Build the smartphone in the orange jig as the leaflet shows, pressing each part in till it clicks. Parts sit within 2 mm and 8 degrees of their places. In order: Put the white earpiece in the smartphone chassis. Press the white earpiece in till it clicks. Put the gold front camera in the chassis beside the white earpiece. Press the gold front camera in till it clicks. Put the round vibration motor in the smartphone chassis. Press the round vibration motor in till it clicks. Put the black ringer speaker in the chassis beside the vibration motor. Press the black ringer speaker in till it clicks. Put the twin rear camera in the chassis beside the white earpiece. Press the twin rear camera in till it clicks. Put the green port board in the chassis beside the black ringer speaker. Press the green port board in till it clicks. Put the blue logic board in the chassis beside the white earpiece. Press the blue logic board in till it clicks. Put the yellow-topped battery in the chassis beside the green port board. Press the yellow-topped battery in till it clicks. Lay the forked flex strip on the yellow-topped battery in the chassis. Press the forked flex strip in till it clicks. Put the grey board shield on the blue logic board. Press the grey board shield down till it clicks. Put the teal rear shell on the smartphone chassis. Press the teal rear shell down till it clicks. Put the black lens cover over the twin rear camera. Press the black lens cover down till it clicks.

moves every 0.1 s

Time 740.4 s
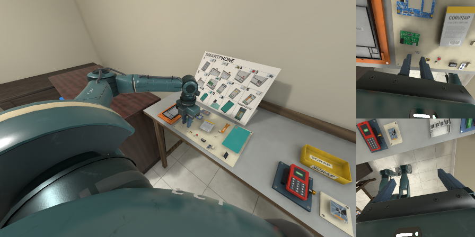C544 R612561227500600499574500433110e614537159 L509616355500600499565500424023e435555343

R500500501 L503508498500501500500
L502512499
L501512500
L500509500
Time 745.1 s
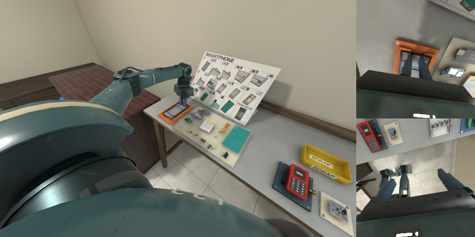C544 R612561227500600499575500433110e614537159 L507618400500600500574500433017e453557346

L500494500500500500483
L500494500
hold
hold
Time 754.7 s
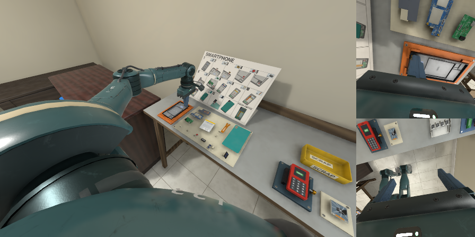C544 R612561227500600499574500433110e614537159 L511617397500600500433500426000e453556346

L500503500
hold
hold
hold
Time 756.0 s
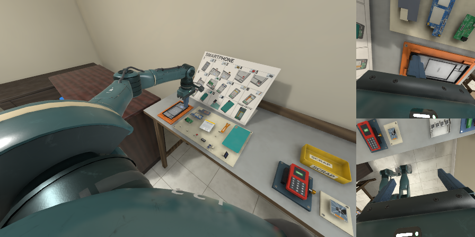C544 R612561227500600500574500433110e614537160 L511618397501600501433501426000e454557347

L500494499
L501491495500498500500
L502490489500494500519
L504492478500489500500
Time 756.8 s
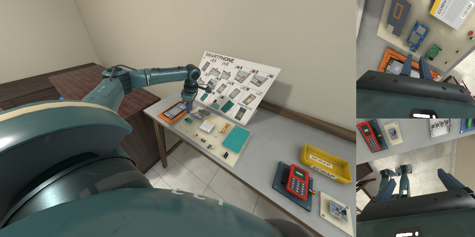C544 R612561227500600499574500433110e614537159 L515613377500600501463501407019e445554346

L510499452499475500500
L510501453499475500500
L509503453499476501500
L509505452498476501500
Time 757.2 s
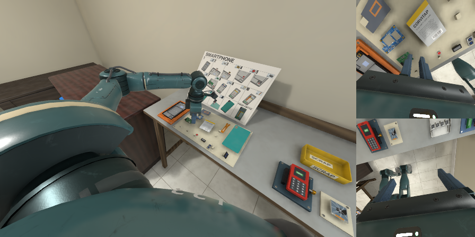C544 R612561227500600499574500433110e614537159 L519613357500600501497501400019e443555345

L509505454499476500500
L507506463499480500500
L506505473499485500500
L503503485499492500500
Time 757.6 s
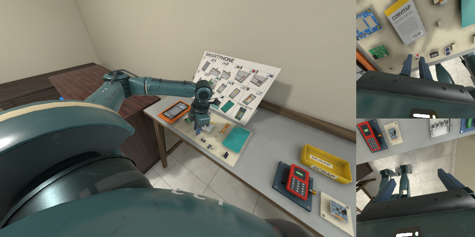C544 R612561227500600499574500433110e614537159 L521615344500600500521500402019e445557345

hold
hold
hold
L501509501
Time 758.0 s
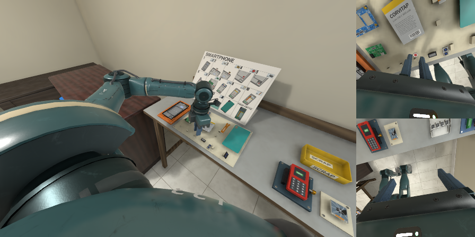C544 R612561227500600499575500433110e614537159 L522616343500600500523500403019e445558345

L501516501501500500500
L500515500
L500507500
L500503500
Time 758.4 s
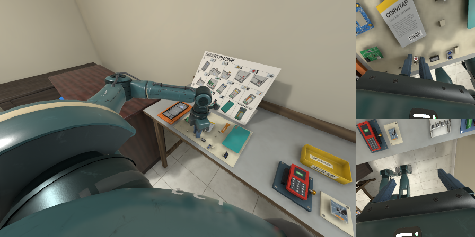C544 R612561227500600499574500433110e614537159 L522621343500600501523501403019e446560345

hold
hold
L500500500500500500490
hold
hold
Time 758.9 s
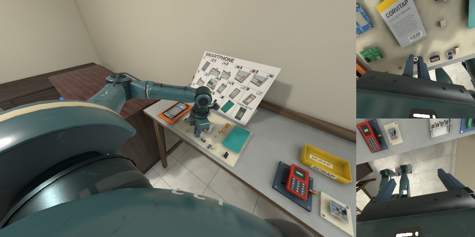C544 R612561227500600499574500433110e614537159 L522621343500600501523501403011e446560345

hold
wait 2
L500493500e499494501
L500486501e499492501
L497483503500503500500e496490501
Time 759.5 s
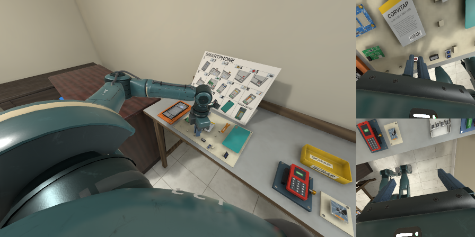C544 R612561227500600499574500433110e614537159 L522618343500600501523501403011e446558345

L492485508500507500500e490493499
L484488516500514500500e482494497
L477491523500520499500e477494495
L471494529500525500500e473493494
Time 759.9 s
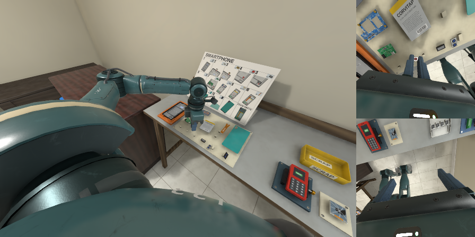C544 R612561227500600499574500433110e614537159 L516614349501600500505500400011e439556344

L468495532500528500500e474492493
L467498533500530500500
L467501533501530500500
L466505533501530500500
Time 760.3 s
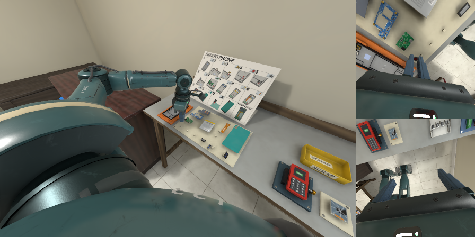C544 R612561227500600499575500433110e614537159 L502612362500600500464500407011e429553341

L468506531501529500500
L474507526500524500500
L481506520501518500500
L490503511501510500500
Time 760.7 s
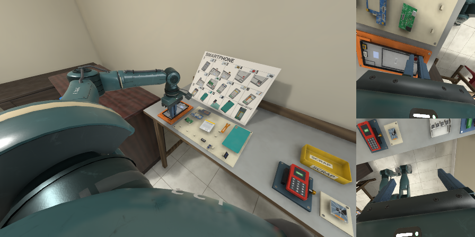C544 R612561227500600499575500433110e614537159 L492614372500600499437500422011e423552338

hold
hold
hold
L500505500
L500510501
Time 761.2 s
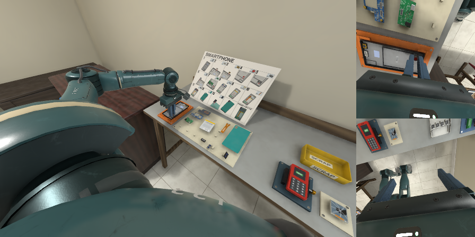C544 R612561227500600499574500433110e614537159 L490615374500600500433501426011e423553338

L501510501
L501505500
hold
hold
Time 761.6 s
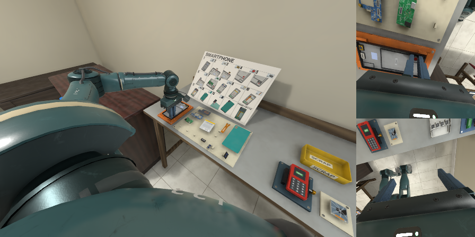C544 R612561227500600499574500433110e614537159 L490618374500600500433500426011e423553338

hold
L500500500500500500503
hold
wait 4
L500498500
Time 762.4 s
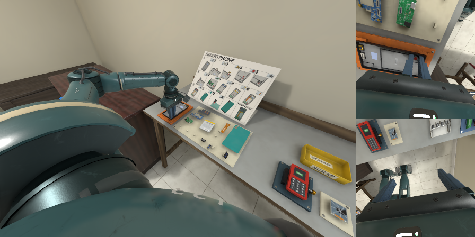C544 R612561227500600499574500433110e614537159 L490618374500600500433500426014e423553338

L500495500500500500486
hold
hold
hold
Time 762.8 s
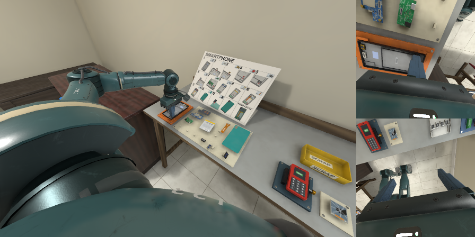C544 R612561227500600499574500433110e614537159 L490617374500600500433500426000e423553338

hold
L499500499
L498501498
L498502498
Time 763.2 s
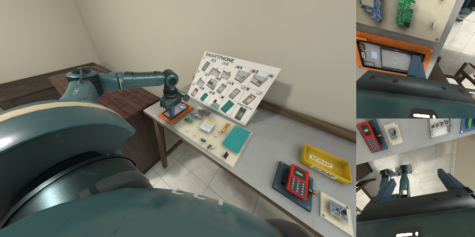C544 R612561227500600499575500433110e614537159 L490617374500600500433501426000e423553338

L499503499
L500503500
hold
L500501500
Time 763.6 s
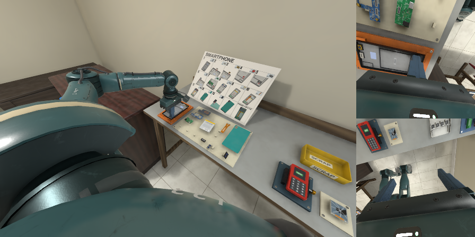C544 R612561227500600499574500433110e614537159 L490618374500600501433501426000e423553338

hold
L500501500
hold
L500502500
L500505500
L500508500
L500510500
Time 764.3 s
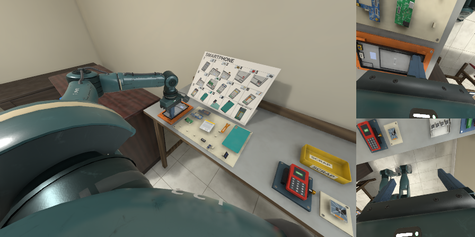C544 R612561227500600500575500433110e614537160 L490618374500600501433501426000e423553338

L500511500
hold
hold
L500502500
L500494499
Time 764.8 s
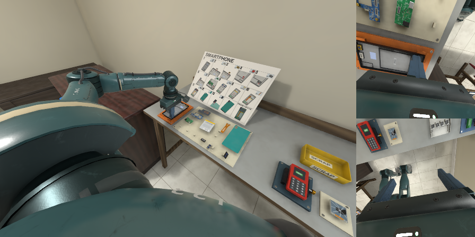C544 R612561227500600499574500433110e614537159 L490618374500600500433500426000e423553338

L503491496
L508490492500500500520
L516493484
L523494476e509496505
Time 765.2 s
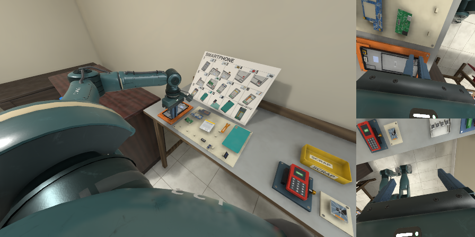C544 R612561227500600499574500433110e614537159 L493615370500600500433500426012e424553338

L529494469e514497507
L532495466
L534497464499500500500
L533499465
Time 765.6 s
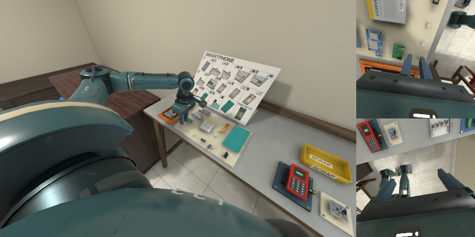C544 R612561227500600499574500433110e614537159 L506613357500600501433501426020e431553342

L533500465
L533502465
L533505465
L531506466
